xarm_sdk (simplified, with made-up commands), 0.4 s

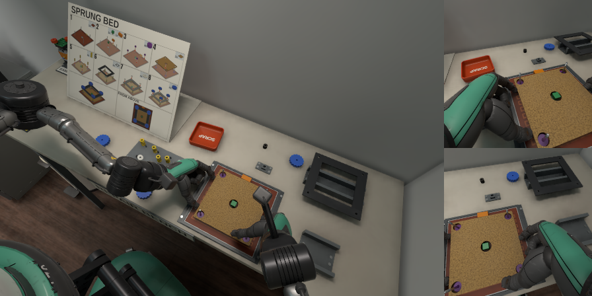R 439 -179 40, -13 54 -83, 89 -31 -34, 54, tips 15 -1 125, 15 94 126, 6 43 74, -10 40 66, -21 39 60. L 436 -28 24, 15 -55 -82, -97 -25 0, 51, tips 13 -2 124, 14 -92 125, 6 -44 72, -10 -41 65, -21 -39 59. Base. Camera 257 -211 603, 45 34 -83, 65 -76 4
right.set_servo_cartesian([438.9, -178.9, 39.6, -157.9, -25.9, 60.9])
right.set_gripper_position(482)
right.move_thumb(14.9, -0.7, 124.5)
right.move_index(15.2, 93.9, 125.6)
right.move_middle(6.4, 43.5, 74.1)
right.move_ring(-9.8, 40.4, 66.1)
right.move_little(-21.5, 39.2, 59.6)
left.set_servo_cartesian([436.4, -28.1, 23.5, -179.7, -34.5, -75.5])
left.set_gripper_position(455)
left.move_thumb(12.7, -1.6, 124.4)
left.move_index(14.5, -92.2, 125.5)
left.move_middle(6.0, -43.7, 72.2)
left.move_ring(-9.5, -40.7, 64.7)
left.move_little(-21.1, -39.1, 58.5)
base.move(0.0, 0.0, 0.0)

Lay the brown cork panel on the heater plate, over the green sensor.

right.set_servo_cartesian([438.4, -178.7, 35.8, -157.8, -26.0, 61.2])
right.set_gripper_position(476)
right.move_thumb(14.7, -1.2, 124.8)
right.move_index(15.7, 92.3, 125.9)
right.move_middle(6.4, 43.5, 74.2)
right.move_ring(-9.8, 40.4, 66.2)
right.move_little(-21.3, 39.6, 59.0)
left.set_servo_cartesian([436.1, -29.3, 21.5, -179.7, -34.5, -75.6])
left.set_gripper_position(466)
left.move_thumb(14.8, -0.4, 124.4)
left.move_index(15.2, -93.4, 125.4)
left.move_middle(6.0, -43.7, 72.8)
left.move_ring(-9.6, -40.8, 63.9)
left.move_little(-20.7, -39.1, 58.2)
base.move(0.0, -0.1, 0.0)
